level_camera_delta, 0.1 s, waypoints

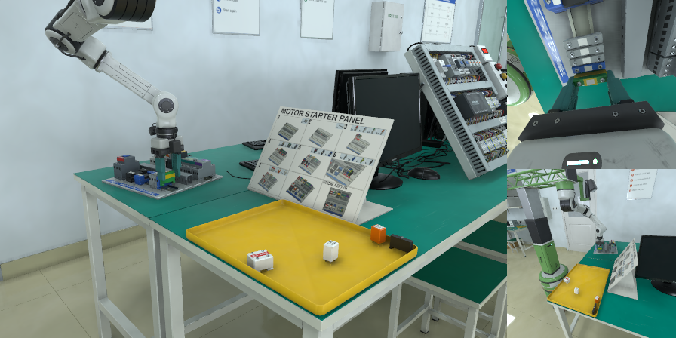R -271 357 1243, 0 100 0, 61 0 80, 53. Base. Camera 418, 0 26 96, 100 0 0

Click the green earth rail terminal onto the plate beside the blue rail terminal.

R498508502500500500490 B500500500
